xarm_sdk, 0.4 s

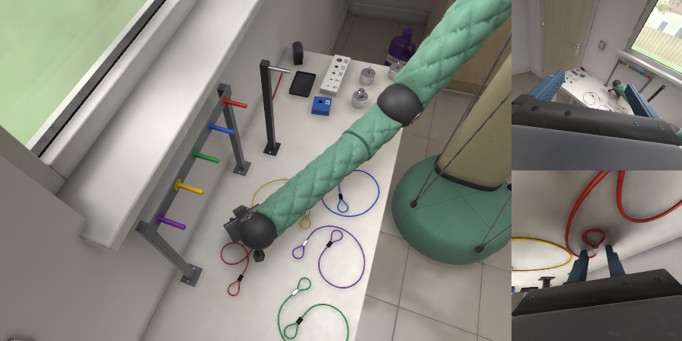R 698 -724 16, -32 -50 -80, 85 -53 0, 32. L 705 27 484, 55 -83 -7, -82 -55 13, 110. Camera 993 -439 935, -43 -29 -86, -43 90 -9
right.set_servo_cartesian([697.9, -724.2, 15.6, 180.0, 36.6, 57.7])
right.set_gripper_position(248)
left.set_servo_cartesian([705.5, 26.9, 484.0, 119.2, -81.5, 4.4])
left.set_gripper_position(850)

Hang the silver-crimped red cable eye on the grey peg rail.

right.set_servo_cartesian([698.0, -723.3, 15.5, 179.9, 36.6, 57.7])
right.set_gripper_position(0)
left.set_servo_cartesian([705.4, 26.7, 484.2, 119.0, -81.5, 4.6])
